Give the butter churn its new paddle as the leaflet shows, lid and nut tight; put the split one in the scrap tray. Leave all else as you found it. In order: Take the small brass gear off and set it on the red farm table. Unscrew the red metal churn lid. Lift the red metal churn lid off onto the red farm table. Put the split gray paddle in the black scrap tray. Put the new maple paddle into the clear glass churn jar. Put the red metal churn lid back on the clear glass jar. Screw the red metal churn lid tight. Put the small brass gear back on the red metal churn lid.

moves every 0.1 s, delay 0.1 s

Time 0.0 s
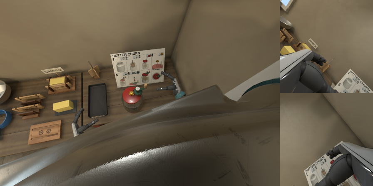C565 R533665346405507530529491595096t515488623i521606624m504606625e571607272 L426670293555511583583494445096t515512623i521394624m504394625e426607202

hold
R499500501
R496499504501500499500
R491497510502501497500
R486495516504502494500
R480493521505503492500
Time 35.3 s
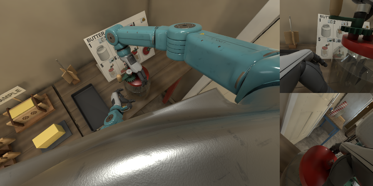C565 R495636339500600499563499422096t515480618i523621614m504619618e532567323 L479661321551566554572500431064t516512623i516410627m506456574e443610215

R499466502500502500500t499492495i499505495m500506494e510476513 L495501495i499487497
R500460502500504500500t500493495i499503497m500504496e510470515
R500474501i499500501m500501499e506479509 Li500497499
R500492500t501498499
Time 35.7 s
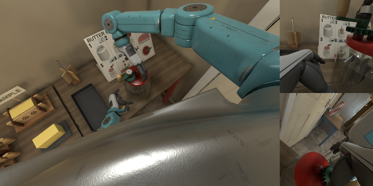C565 R494623340500600500560500420096t514471613i522625610m504624613e536557328 L477661319552566554572500431071t516512623i515395624m506456574e440610213

hold
L500500500
R500496500500502500500t500502501i499496503m500498502
R498481499500508500500t500507505i499490507m500492507
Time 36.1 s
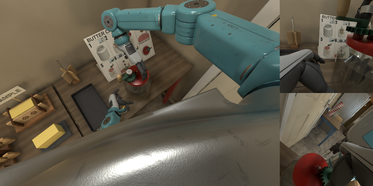C565 R494622340500600500560500420096t515470612i522624613m504624613e536556328 L477661319552566554572500431072t516512623i515394624m506456574e440610213

R496469497500515500500t500512507i499487509m500489508e511482507
R495471495500524500500i500487508m500488508e512481509
R493479494499532500500i500487507m500487507
R492490492499539500500t500503502i500486504m500488504
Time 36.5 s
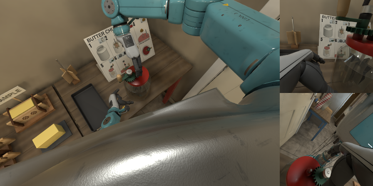C565 R492611338500600500535500406096t515480619i521610622m504612622e541550331 L477661319552566554572500431072t516512623i515394624m506456574e440610213

R492497492499543500500t500503502i500488502m500488502
R493500492499546500500t500506504i500491501m500489501
R494500492500547500500t500508503i500491500m500487500
R497501493500546500500t500513503i500487500m500488500
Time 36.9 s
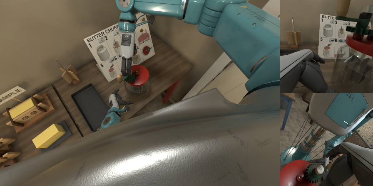C565 R489609335501600500471500404096t515485622i521596625m504598625e553552332 L477661319552566554572500431072t516512623i515394624m506456574e440610213

R498501495500546501500t500515502i500488500m500488500
R500501496500547501500t500514501i500488500m500488500e544498493
R502501497500547501500i500495500m500489500e541494492
R504501499500545501500t500505499i500495500m500495500
